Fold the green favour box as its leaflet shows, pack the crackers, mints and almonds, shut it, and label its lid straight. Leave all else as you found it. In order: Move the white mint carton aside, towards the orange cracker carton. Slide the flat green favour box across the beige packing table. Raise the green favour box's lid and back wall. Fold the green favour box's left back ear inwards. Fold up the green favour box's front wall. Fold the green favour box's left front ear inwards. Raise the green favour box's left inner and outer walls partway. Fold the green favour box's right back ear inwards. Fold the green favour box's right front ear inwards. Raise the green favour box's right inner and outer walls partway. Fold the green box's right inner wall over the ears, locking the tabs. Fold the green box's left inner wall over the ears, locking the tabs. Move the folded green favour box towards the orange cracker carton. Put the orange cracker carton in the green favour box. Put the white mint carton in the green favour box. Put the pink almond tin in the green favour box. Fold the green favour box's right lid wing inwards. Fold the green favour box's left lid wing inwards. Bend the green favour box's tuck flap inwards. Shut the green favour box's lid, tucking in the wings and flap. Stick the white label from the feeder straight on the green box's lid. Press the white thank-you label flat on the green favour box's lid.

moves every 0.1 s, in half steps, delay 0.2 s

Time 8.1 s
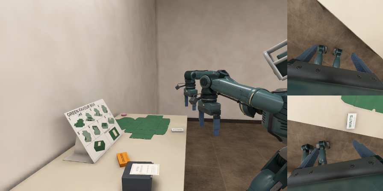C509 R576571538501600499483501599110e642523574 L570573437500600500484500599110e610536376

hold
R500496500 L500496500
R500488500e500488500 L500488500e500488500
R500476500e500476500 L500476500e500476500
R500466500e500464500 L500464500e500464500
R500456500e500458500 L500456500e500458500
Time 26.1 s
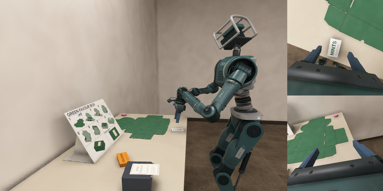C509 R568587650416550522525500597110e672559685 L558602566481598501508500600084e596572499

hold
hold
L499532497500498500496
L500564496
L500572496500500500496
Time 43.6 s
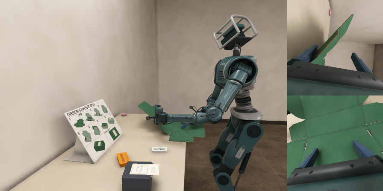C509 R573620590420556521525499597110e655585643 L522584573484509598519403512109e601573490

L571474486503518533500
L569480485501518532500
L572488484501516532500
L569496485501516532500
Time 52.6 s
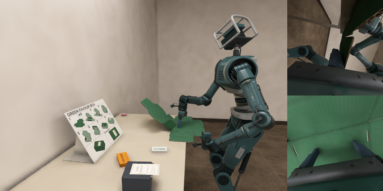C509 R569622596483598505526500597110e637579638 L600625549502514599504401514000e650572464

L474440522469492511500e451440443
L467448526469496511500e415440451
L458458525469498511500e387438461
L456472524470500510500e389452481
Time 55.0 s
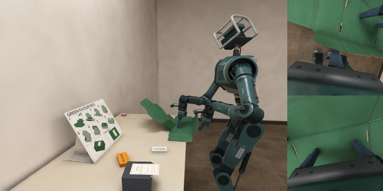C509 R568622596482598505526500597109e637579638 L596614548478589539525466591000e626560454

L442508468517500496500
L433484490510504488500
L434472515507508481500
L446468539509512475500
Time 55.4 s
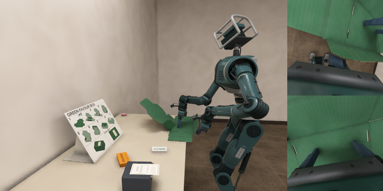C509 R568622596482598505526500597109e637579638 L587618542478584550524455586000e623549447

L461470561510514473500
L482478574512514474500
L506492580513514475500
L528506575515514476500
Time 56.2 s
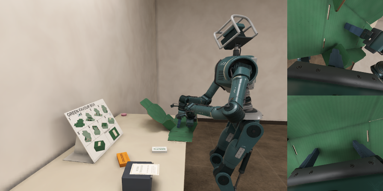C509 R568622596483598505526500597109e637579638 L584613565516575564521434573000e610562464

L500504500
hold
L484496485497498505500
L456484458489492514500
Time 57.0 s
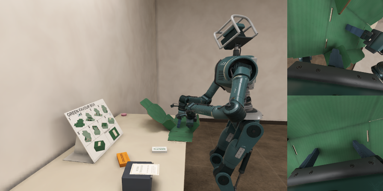C509 R568622596482598505526500597109e637579638 L579611558508579561522439576000e610557459

L471494404525488509500
L473498405525488509500
L477508405522490507500e537448469
L485520405521492504500e541476481
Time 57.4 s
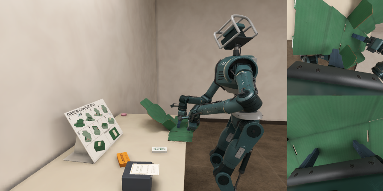C509 R568622596482598505526500597109e637579638 L572609534492572569520433572000e620536442

L490528404521494501500e542500489
L492534405521494501500e543520496
L493550422519494500500
L492576457514496500500
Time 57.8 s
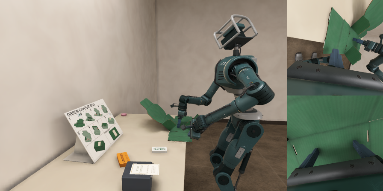C509 R568622596482598505526500597109e637579638 L569613513485561578517424563000e629535439

L497586505508500498500
L506564558504502498500
L510524582501500498500
L507480571e492492497
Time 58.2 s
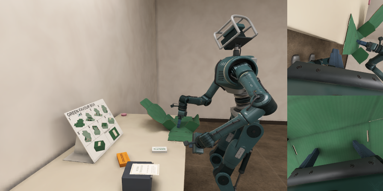C509 R568622596482598505526500597109e637579638 L569628508484554583516418556000e633552446

L502448546e486462481
L495426530499502497500e479444473
L493416533499504497500
L490416539497504498500
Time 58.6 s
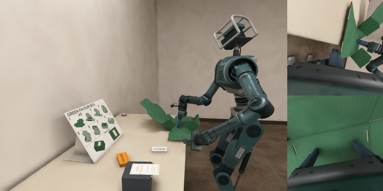C509 R568622596482598505526500597109e637579638 L570622519484554583516419556000e630546444

L486420544491504499500
L488426552486504500500
R508532498 L489434562482502503500
L491448566477502502500
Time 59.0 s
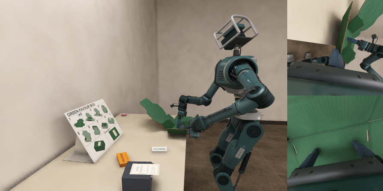C509 R568621597482598505528500596109e637579638 L569607525487557581516420558000e625536440

L495456568476502504500
L494464572473500504500
L495470575472500506500
L496482578470500507500
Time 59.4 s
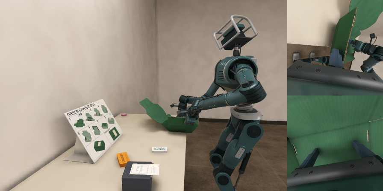C509 R568622597482598505528500596110e637580638 L568595538488568572520431569000e618533442

L496496581470500507500
L498504582470500507500
L498506567471502505500
L489504510475510506500
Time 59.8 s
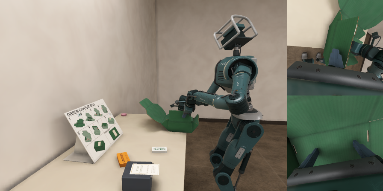C509 R568622597482598505528500596110e637579638 L568590557484583554524450583000e603553460

L480504449479522503500
L477504417480526502500
L475502416482528503500
L476502418482528503500
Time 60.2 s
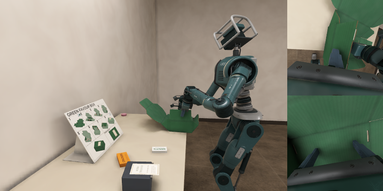C509 R568622597482598505528500596110e637579638 L566591555485591540535467588000e599551462

R510524499498496496488 L474502417480528502500
R508498503 L475502416479528503500
R505472508498498496474 L476496423479528503500
R500456514496500500500 L484476454482530503500
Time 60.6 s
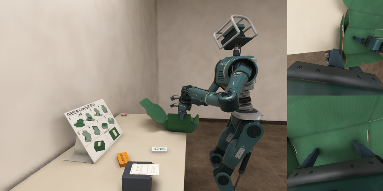C509 R568621597483598505527500596101e637580638 L561591538490595529553480583000e601542454

R505458518493498500478 L492460490485534502510
R510470521493498500500 L499470528487536501500
R512476522491500499478 L504488553490536501516
R512480522491500499500 L511502569490536501500
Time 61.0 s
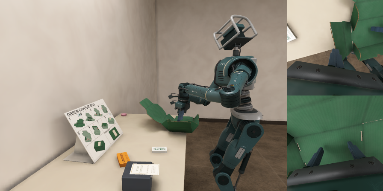C509 R569615599484599502527502596074e637579641 L558587530493598520568490572004e600539454

R513480525491500499478e515496529 L514506575490536501512
R515482529491500499500 L515510576492536502500
R518484535488500500478 L513510577492536502513
R522488547485500502500 L513510577492536502500
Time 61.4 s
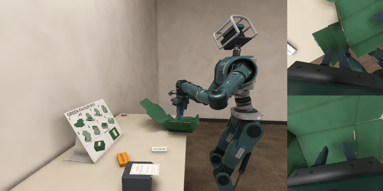C509 R572609605484599495527509596038e641578648 L560586545498599513587496549031e587545470

R527494558482500503480 L513510577492536502512
R530498564480498502500 L514514575492536502500
R525500568477498502488 L513524572492536502512
R506506577472498503500 L511542564493536500500
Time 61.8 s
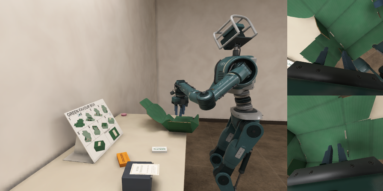C509 R577606615482597483526521594008e651578657 L563588561499600507597499524051e580549487

R483516586466498505500 L511560557496538500512
R463522588465500506500 L509568553497536501500
R454522587465500506500 L509574553497536501509
R450522587467500507500 L510578551497536501500e503516554
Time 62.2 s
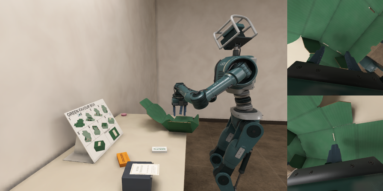C509 R578607629480592465524539589000e659576665 L566595573500600503600500501070e578551498

R446522582467498507500 L509584546497532501500e506516551
R430522565471498508500 L504582527497518501500
R415522543475500506500 L502572508
R411518521483500504500 L500554500
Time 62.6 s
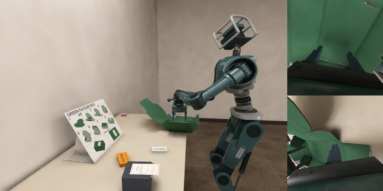C509 R568612647475578443521562576000e655573667 L568612584500600500597500476079e579555509

R416514508488500504500 L500538500502500501500
R443510504493500503500 L501530498
R475510503498500499500 L501532498
hold
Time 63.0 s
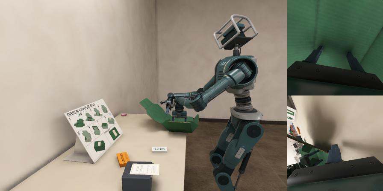C509 R549615653471566431517575564000e631564663 L568621585500600500596500473079e581558511

hold
hold
hold
hold
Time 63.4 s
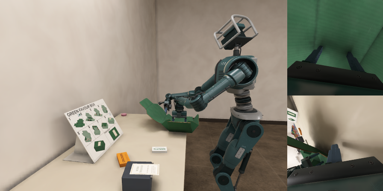C509 R547615653472567431518574565000e630564663 L568621585500600500596500473079e581558511

R494506501
hold
hold
hold
R507504471500502500500
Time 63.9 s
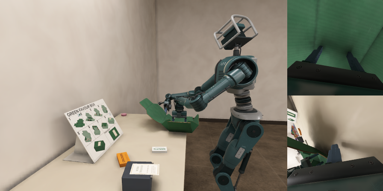C509 R547616653472567431518574565000e629564662 L568621585500600500596500473079e581558511

R522506443500504500500
R548498443499506502500
R565484461501506503500
R569476463505506503500
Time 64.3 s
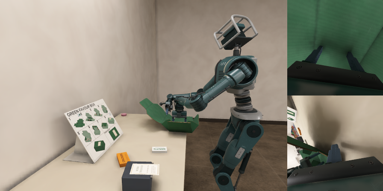C509 R552616645470567432519574565000e640571661 L568621585500600500596500473079e581558511

R564478451508506503500
R550488430510506504500
R530496415510508506500
R505506411509510508500
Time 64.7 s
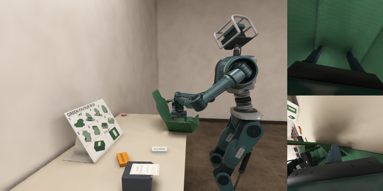C509 R565609636464570439520570568000e658578662 L568621585500600500596500473079e581558511

R483512415506510509500
R462526429504510509500
R457532444499508509500
R487510494499500502500
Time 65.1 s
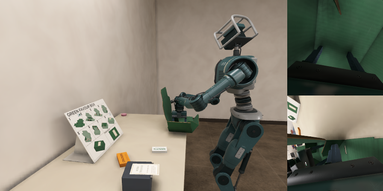C509 R564612620455571446521567571000e662583653 L568621585500600500596500473079e581558511

R528482542500492493500
R549478576500492488500
R553488584502494489500
R569500570510498495500e564484538
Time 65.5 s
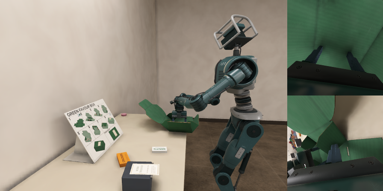C509 R565611622457571445521567571000e662582654 L568621585500600500596500473079e581558511

R589510550517502499500e594486524
R600514533521506501500
R603514525519508503500
R601514517518508505500
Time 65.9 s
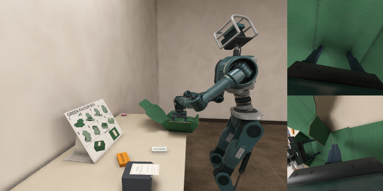C509 R582610635459577451522560577000e675579663 L568621585500600500596500473079e581558511

R600516511517506506500
R600518500516506505500e617462473
R595520485514504504500e609462456
R573526456511502502500e578478445
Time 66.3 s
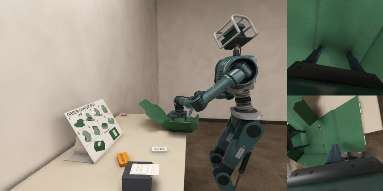C509 R607614638453582466525549584000e707570661 L568621585500600500596500473079e581558511

R544532435506502499500
R498530437502500497500
R457520456498498496500
R438494486490494489500
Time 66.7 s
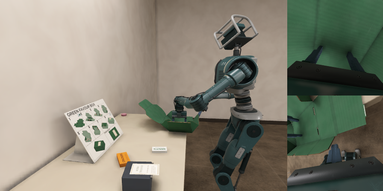C509 R617619627452583472525544586000e717569650 L568621585500600500596500473079e581558511

R434468503484490485500
R432458495480486483500
R434464470477486481500
R444476443474484481500
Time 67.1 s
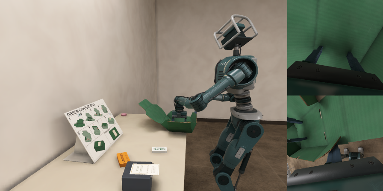C509 R604615624462583460524550583000e698577655 L568621585500600500596500473079e581558511

R461490423473484483500
R489510417474484486500
R505522432479488492500
R504508493497500501500
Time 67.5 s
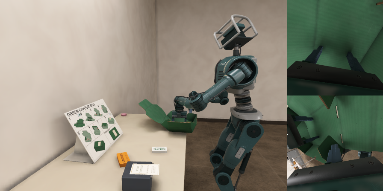C509 R596612610477578442522563575000e681583653 L568621585500600500596500473079e581558511

R495486561515510507500e519490519
R501482603519516512500e541478533
R515490611514516516500e566470535
R523496609500516519500e581466525
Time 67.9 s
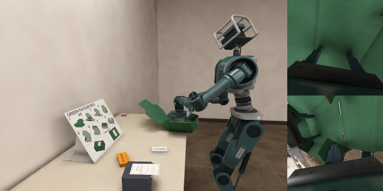C509 R596611615474579445523561576000e682582654 L568621585500600500596500473079e581558511

R523496609487514520500e580466513
R526504609482512521500e569470504
R529510604481512519500e554478497
R535522601481510514500e539484494
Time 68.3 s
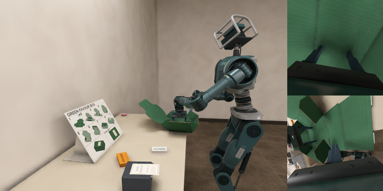C509 R603609640455571446521567571000e701574659 L568621585500600500596500473079e581558511

R539530596484508511500e525490494
R539544584485506509500e508498495
R531560570486504508500e492508495
R511580531488502504500
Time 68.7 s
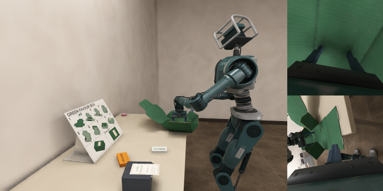C509 R611614660445559441518578560000e707572658 L568621585500600500596500473079e581558511

R487586487492500502500
R469560440
R462518419
R469466440
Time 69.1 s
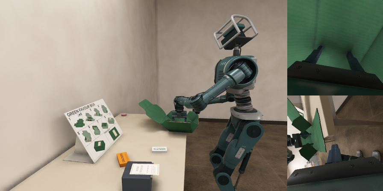C509 R610629659442552438516582554000e701577654 L568621585500600500596500473079e581558511

R480430475
R483412489499498497500
R481412485498496496500
R474416474498494496500
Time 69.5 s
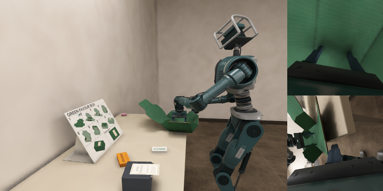C509 R606617651443554438517582555000e703576654 L568621585500600500596500473079e581558511

R466420464
R461430454498496499500
R459438445
R457450437498498499500
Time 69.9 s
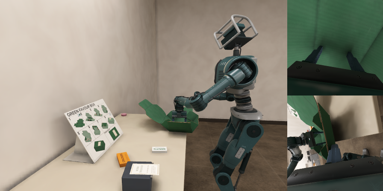C509 R600600643446554436517582555000e701575658 L568621585500600500596500473079e581558511

R452460429498498499500
R450476426498498499500
R451490421498498499500
R453500421498498499500
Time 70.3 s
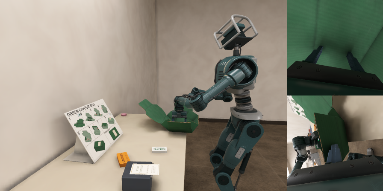C509 R591592629448555434517582555000e692578659 L568621585500600500596500473079e581558511

R456504427
R471506453498498499500
hold
R496504500500500500500
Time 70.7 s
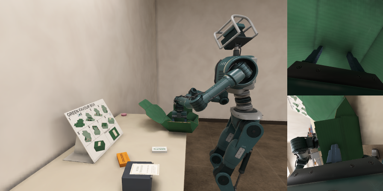C509 R583592614450555433516582555000e682582654 L568621585500600500596500473079e581558511

hold
hold
R513504532500502500500e520494506
R529504563e541486517
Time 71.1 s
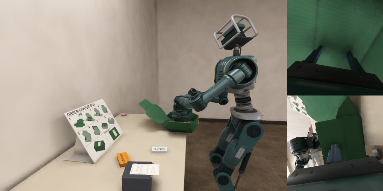C509 R582592614449555433516582555000e682582654 L568621585500600500596500473079e581558511

R538502581502502501500
R538506581502504501510
R539522577500504500507
R537538573500502500509
